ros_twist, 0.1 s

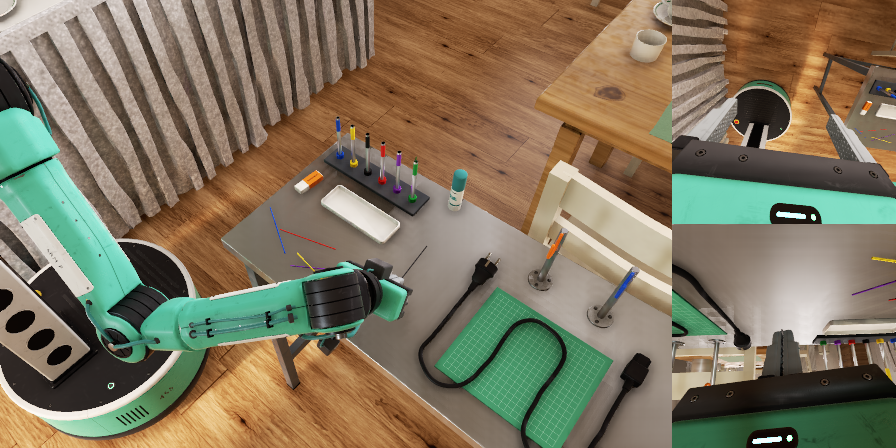R 359 -792 62, 69 3 -72, -13 99 -9, 1. L 582 -115 391, 0 0 -100, 0 -100 0, 110. Camera -11 -1045 821, 42 43 -80, 66 -75 -5

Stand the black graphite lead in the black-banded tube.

right_twist: {linear: {x: 0.060, y: 0.066, z: 0.114}, angular: {x: -0.34, y: 0.50, z: 0.39}}
right_gripper: {position: 0.000}
left_twist: {linear: {x: 0.000, y: 0.000, z: 0.000}, angular: {x: 0.00, y: 0.00, z: 0.00}}
left_gripper: {position: 0.110}
